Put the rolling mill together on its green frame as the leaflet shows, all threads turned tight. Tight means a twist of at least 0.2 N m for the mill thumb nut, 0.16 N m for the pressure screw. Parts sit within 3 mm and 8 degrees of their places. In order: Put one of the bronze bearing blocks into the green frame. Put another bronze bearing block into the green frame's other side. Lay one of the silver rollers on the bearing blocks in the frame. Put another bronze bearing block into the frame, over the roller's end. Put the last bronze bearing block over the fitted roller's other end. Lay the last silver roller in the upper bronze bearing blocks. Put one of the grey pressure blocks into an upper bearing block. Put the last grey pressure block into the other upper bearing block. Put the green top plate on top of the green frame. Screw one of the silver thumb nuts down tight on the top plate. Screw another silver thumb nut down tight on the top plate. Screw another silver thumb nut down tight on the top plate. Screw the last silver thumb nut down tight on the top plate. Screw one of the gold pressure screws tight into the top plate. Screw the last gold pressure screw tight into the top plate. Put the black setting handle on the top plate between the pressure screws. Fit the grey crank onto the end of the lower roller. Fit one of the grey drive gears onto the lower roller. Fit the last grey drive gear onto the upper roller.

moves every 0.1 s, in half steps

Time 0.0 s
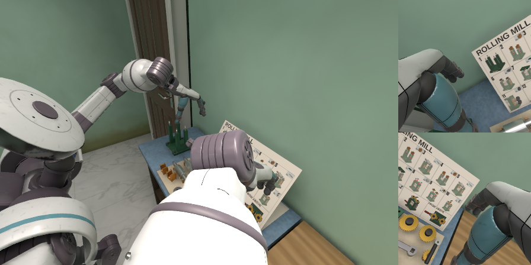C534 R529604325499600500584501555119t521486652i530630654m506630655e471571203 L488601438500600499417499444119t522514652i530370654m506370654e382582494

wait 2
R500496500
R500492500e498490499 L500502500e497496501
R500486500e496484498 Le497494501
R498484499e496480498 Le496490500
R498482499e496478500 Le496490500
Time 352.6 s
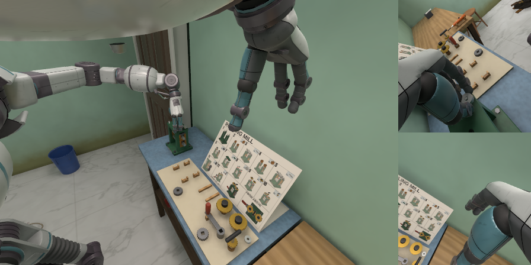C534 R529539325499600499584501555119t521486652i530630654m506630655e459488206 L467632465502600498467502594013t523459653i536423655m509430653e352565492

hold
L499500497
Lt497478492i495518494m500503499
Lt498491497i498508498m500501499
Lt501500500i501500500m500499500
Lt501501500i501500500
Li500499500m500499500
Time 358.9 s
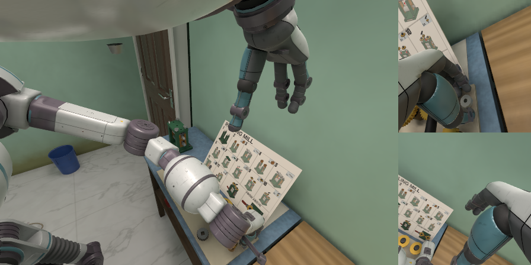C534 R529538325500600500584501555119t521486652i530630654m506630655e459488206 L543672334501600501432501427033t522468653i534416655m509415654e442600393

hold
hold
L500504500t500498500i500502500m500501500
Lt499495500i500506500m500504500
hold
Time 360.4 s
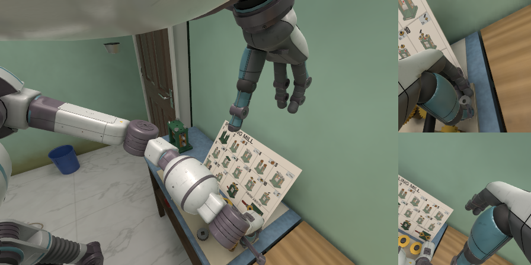C534 R529538325500600500584501555119t521486652i530630654m506630655e459488206 L543672333501600500432501427017t521463654i534428655m509424654e442600393

Li499505499
hold
Lm500505498
L501500503
L501478503
L501448503
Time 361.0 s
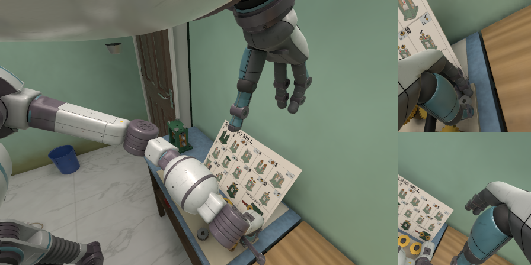C534 R529539325499600500584501555119t521486652i530630654m506630655e459488206 L543671334501600501432501427017t521463654i534428655m509424655e442600393

L500408504500504500500t500489498e514456528
L496382505500508500500t500491498i499504498m500504498e515444540
L494364508500512500500t500490498i499505498e515434546
L490362513499516502500t501489497m500505498e510436551
L483366532501518503500t501488497e508412576
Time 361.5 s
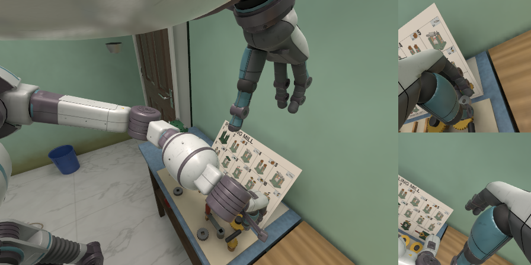C534 R529538325500600500584501555119t521486652i530630654m506630655e458488206 L542642335502600501427502432017t521463654i534428655m509423655e445587403

L470378552501520503500e496408597
L454408583500522500500e473432624
L440440605499524502500e447464638
L428474621498524504500e428488645
L427488625499522502500e417494642
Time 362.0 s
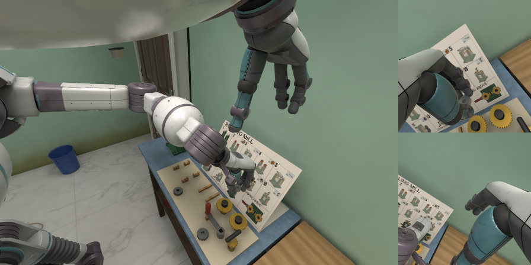C534 R529539325499600500584501555119t521486652i530630654m506630655e459488206 L530622355502600501415502447017t521462654i534428655m509423655e437573433

L426500627499522502500
L427504625499522502500e394518625
L428500626498522504500e386514618
L427502625498520504500e381504609
L426500627499520502500e375492604
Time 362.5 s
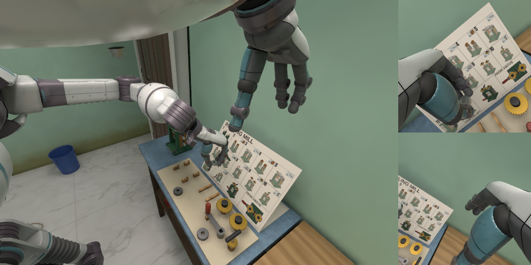C534 R529539325499600500584501555119t521486652i530630654m506630655e459488206 L512622386502600500407502464017t521462654i534428655m509423655e411575464

L425502624499522502500e367490596
L427502625499522502500e363488586
L427502625499522502500e361484576
L428500626499520502500e357480565
L427500625499520502500e357480555
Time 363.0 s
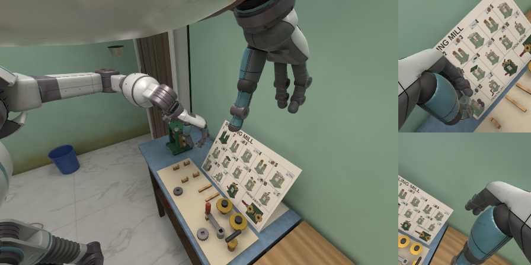C534 R529539325499600500584501555119t521486652i530630654m506630655e459489206 L494622417502600500402502482017t521462654i534428655m509423655e377571485

L428498626500520500500e357476546
L427504625499522502500e361478536
L427502625499522502500e368476526
L428500626499522502500e374474518
L428500626499520502500e381476510
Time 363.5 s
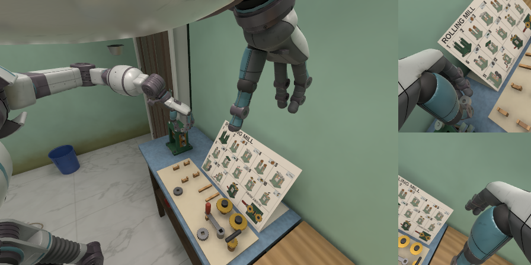C534 R529538325499600500584501555119t521486652i530630654m506630655e459488206 L475622448502600500400502500017t521462654i534428655m509423655e343565493

L428502626499520502500e391478504
L427500623500520500500e400480499
L428502621500520500500
L435502611499518502500
L446504596499516502500
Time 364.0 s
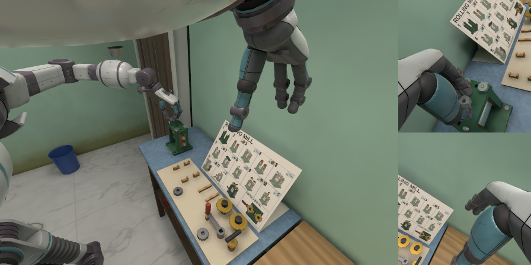C534 R529538325499600500584501555119t521486652i530630654m506630655e459489206 L457622478502600500402502517017t521462654i534428655m509423655e319561493

L467518560499510502500
L486532527
L498526504
Lt502492498i499504499
Lt502491498
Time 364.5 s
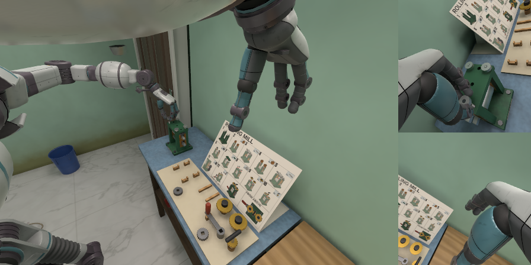C534 R529539325499600500584501555119t521486652i530630654m506630655e459488206 L453626486501600499402501522017t521462654i534428655m509423655e315562492

hold
Lt501491498
hold
hold
L500502500
L500504500
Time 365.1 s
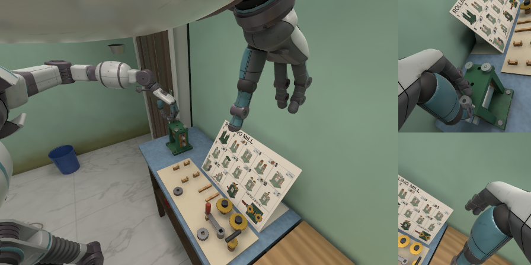C534 R529538325499600500584501555119t521486652i530630654m506630655e459488206 L453626486501600500402501522017t522463654i534427655m509424655e315562492

L498508499501500498500
L498512499
L498514499
L500512500
L500510500
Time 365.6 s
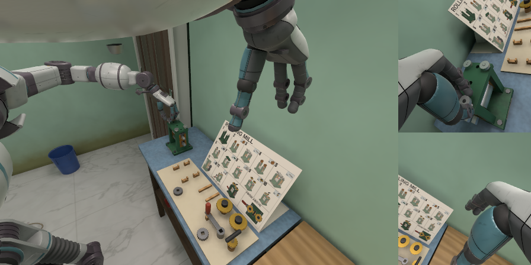C534 R529538325499600500584501555119t521486652i530630654m506630655e459488206 L453629485502600500402502522017t522463654i534427655m509424655e315563492

L500510500
L500500500
hold
hold
hold
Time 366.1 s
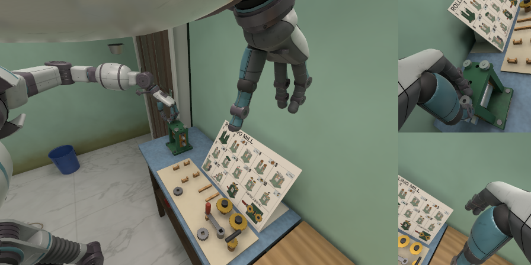C534 R529538325499600500584501555119t521486652i530630654m506630655e459488206 L453629485502600500402502522017t522463654i534427655m509424655e315563492

hold
Lt499491498
hold
hold
L500500500
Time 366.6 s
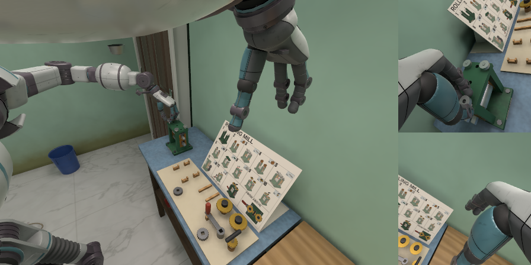C534 R529538325499600500584501555119t521486652i530630654m506630655e459488206 L453629485502600500402502522017t521463654i534427655m509424655e315563492

hold
L502500501
hold
L503500499
L501500498
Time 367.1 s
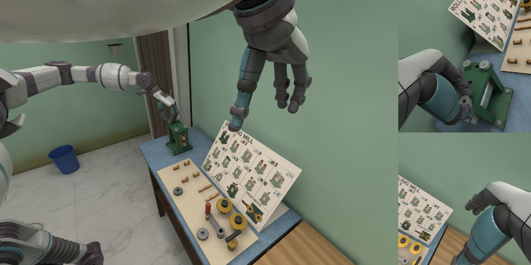C534 R529538325499600500584501555119t521486652i530630654m506630655e459488206 L453629485502600500402502522017t521463654i534428655m509424655e315563492

L499500497
L498500499t501491498
L497500501
hold
L498500504
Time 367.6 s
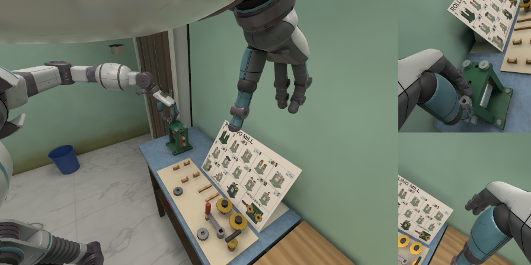C534 R529538325499600500584501555119t521486652i530630654m506630655e459488206 L453629485502600500402502522017t521463654i534428655m509424655e315563492

hold
L501500503
L504500502t501490498i499505498
Lt501491498i499504498
hold
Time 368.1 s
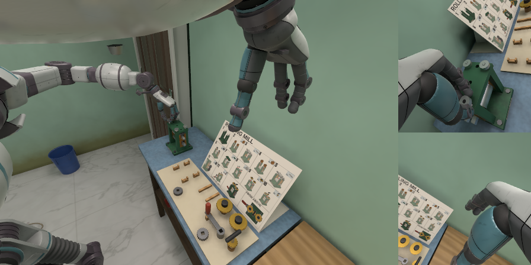C534 R529538325499600500584501555119t521486652i530630654m506630655e459488206 L453629485502600500402502522017t521463654i534428655m509424655e315563492

L498500499m499504498
hold
hold
hold
hold
L500504500
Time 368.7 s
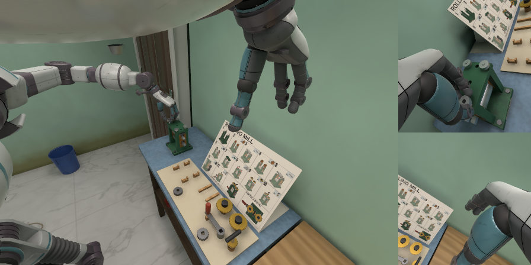C534 R529538325499600500584501555119t521486652i530630654m506630655e459488206 L453629485502600500402502522017t521463654i534428654m508424654e315563492

L500508500
L500510500
L500510500
L500510500
L500510500
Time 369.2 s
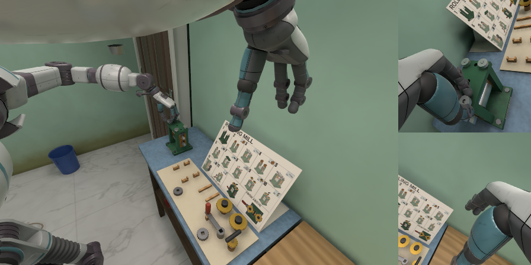C534 R529538325499600500584501555119t521486652i530630654m506630655e459488206 L453631485502600500402502522017t521463654i534428654m508424654e315564492

L500508500
L500500500t500490498
Li499505499
hold
hold
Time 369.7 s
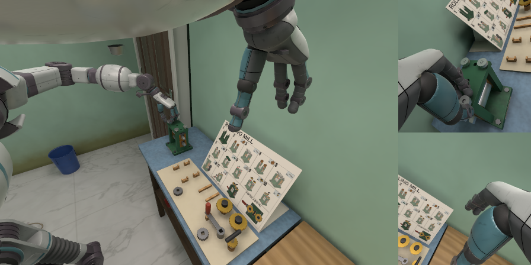C534 R529538325499600500584501555119t521486652i530630654m506630655e459488206 L453632485502600500402502522017t521463654i534428655m508424654e315564492

hold
hold
L501500503500528500500t499491498
L501502503499556502500
L501502503497574501500
L501502503499576502500t500490497
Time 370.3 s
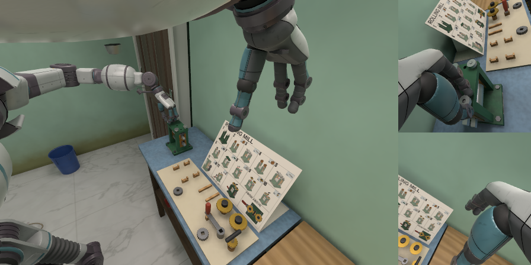C534 R529538325500600500584501555119t521486652i530630654m506630655e459488206 L453631485502600499417502555017t521463654i534427655m508424654e320567492

L501500503500576500500t500489497i499506498
L501500503500576500500m500505498e575514503
L501500503499576502500
L503500503501576503500
L504500502501576503500
